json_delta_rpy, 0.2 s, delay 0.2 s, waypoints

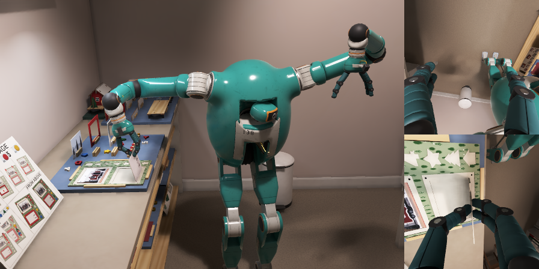R 171 -545 115, 5 27 -96, 16 95 28, 0, tips 0 -7 145, 12 7 146, -12 7 146. L 268 348 335, 0 0 -100, 0 -100 0, 126, tips 0 75 145, 12 -74 147, -12 -74 147. Base. Camera 1666 -434 745, -93 11 -35, 13 99 -3

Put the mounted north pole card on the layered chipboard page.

{"right": {"position": {"x": -0.4, "y": 0.1, "z": -0.9}, "rotation": {"roll": -0.3, "pitch": -0.8, "yaw": 0.0}, "grip": 0.05, "thumb": {"thumb_x": 0.0, "thumb_y": -5.4, "thumb_z": 0.6}, "index": {"index_x": 0.0, "index_y": 5.0, "index_z": 0.5}, "middle": {"middle_x": 0.0, "middle_y": 4.9, "middle_z": 0.6}}, "left": {"position": {"x": -0.2, "y": 0.0, "z": 0.0}}, "base": {"forward": -0.5, "left": 0.0, "turn_left": 0.0}}
